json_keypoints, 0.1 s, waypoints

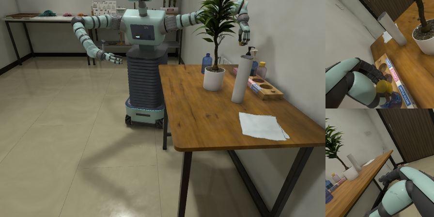R 607 -24 805, -33 92 -21, 94 34 0, 80, tips 13 -7 104, 18 84 106, 4 86 105. L 559 692 938, 1 0 -100, -91 -41 -1, 21, tips 12 -21 104, 20 -54 105, 5 -55 105. Base. Camera 1816 462 1180, -86 -15 -49, -18 98 2
{"right": {"points": [646.8, -134.3, 830.1, 560.1, -40.8, 804.9, 653.8, -7.1, 804.7], "thumb": [13.0, -7.1, 104.2], "index": [17.7, 84.4, 105.8], "middle": [3.7, 85.7, 105.2]}, "left": {"points": [558.6, 692.0, 1058.4, 540.7, 684.1, 938.3, 577.9, 700.8, 938.6], "thumb": [11.6, -21.3, 104.3], "index": [19.8, -54.3, 105.3], "middle": [4.7, -55.1, 105.2]}, "base": [0.0, 0.0, 0.000]}

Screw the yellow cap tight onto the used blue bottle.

{"right": {"points": [648.8, -134.6, 829.4, 561.5, -41.8, 804.0, 654.9, -7.3, 804.0], "thumb": [13.0, -7.4, 104.1], "index": [17.7, 86.4, 105.3], "middle": [3.6, 85.8, 105.2]}, "left": {"points": [573.9, 679.8, 1057.3, 562.5, 675.0, 937.2, 586.6, 685.1, 937.4], "thumb": [13.7, -43.2, 97.4], "index": [18.1, -43.0, 101.4], "middle": [4.4, -44.6, 101.0]}, "base": [4.4, 1.6, 0.025]}
